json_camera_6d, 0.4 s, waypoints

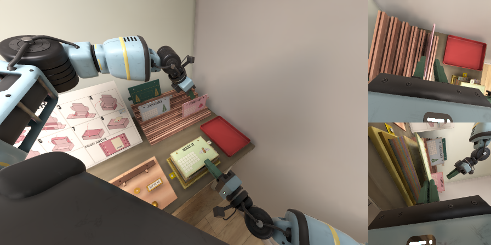R 90 156 469, -57 -59 57, -2 -69 -73, 3. L 31 -133 592, 41 39 83, 55 62 -56, 22. Base. Head 22 47. Camera 516, 0 -68 -73
{"right": {"position": [0.090, 0.156, 0.469], "rotation": [-0.822, 0.425, -0.378, -0.020, -0.685, -0.728], "gripper": 0.003}, "left": {"position": [0.031, -0.133, 0.592], "rotation": [0.731, -0.682, -0.040, 0.548, 0.620, -0.562], "gripper": 0.022}, "base": [0.000, 0.000, 0.000], "head": [0.382, 0.820]}

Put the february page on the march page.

{"right": {"position": [0.091, 0.156, 0.469], "rotation": [-0.823, 0.425, -0.376, -0.019, -0.684, -0.730], "gripper": 0.000}, "left": {"position": [0.031, -0.126, 0.603], "rotation": [0.727, -0.684, -0.049, 0.553, 0.627, -0.548], "gripper": 0.022}, "base": [0.000, 0.000, 0.000], "head": [0.380, 0.820]}
